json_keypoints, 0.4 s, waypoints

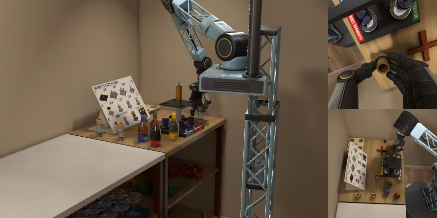R 323 -502 106, 1 1 -100, 79 -62 0, 30, tips 0 -26 175, 30 24 177, 0 27 178, -30 23 177. Base. Camera -310 2367 827, 28 -93 -24, -96 -29 1
{"arm": {"points": [322.4, -503.5, 225.9, 303.8, -486.9, 105.9, 343.1, -517.6, 105.9], "thumb": [0.0, -26.2, 175.1], "index": [30.3, 24.1, 177.3], "middle": [0.0, 26.9, 177.9], "ring": [-30.3, 23.4, 177.5]}, "base": [0.0, 0.0, 0.000]}

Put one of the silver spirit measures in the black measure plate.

{"arm": {"points": [349.6, -481.8, 322.9, 337.2, -472.1, 202.7, 366.4, -490.7, 203.1], "thumb": [0.0, -21.7, 174.1], "index": [30.3, 22.5, 177.3], "middle": [0.0, 21.3, 176.9], "ring": [-30.3, 21.5, 177.4]}}
